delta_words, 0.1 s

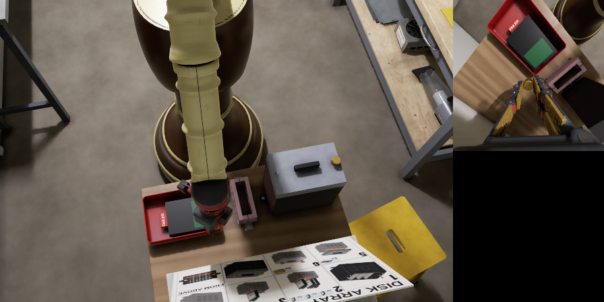R -49 1113 311, -1 100 0, 51 0 86, 23. Base. Camera 1260, -1 90 43, 100 2 0

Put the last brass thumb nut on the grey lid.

R right 25 up 25 away 20 tipaway 1 ccw 24 close 11 B500500500
